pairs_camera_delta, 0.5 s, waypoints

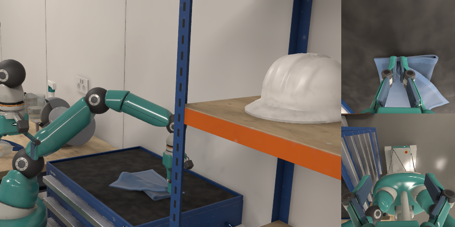R -408 128 1166, -4 97 22, -80 10 -59, 96. L 8 264 1569, -5 97 23, -89 6 -45, 6. Camera 1597, 4 -97 -22

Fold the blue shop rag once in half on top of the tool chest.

R: position x=+0 y=+0 z=+0 | L: position x=+0 y=+0 z=+0 rotation rx=+0.0 ry=+0.0 rz=-0.1 grip=+30
